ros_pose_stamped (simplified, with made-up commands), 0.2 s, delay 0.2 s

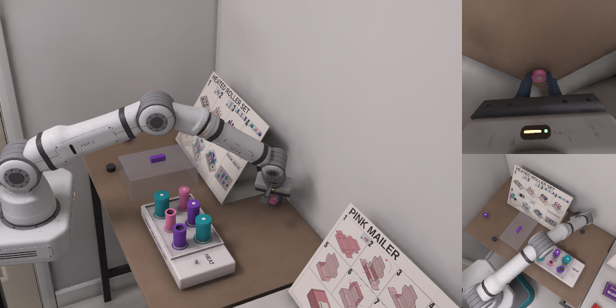R 802 24 22, 19 37 -91, -89 46 0, 30. Base. Camera 349 -1252 1085, 19 81 -56, 98 -19 5
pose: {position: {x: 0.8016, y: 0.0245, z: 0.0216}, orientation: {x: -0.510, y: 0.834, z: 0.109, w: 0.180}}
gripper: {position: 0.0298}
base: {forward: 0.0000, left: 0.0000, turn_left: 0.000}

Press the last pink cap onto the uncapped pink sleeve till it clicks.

pose: {position: {x: 0.8006, y: 0.0246, z: 0.0845}, orientation: {x: -0.510, y: 0.834, z: 0.109, w: 0.180}}
gripper: {position: 0.0000}
base: {forward: 0.0001, left: 0.0000, turn_left: 0.000}
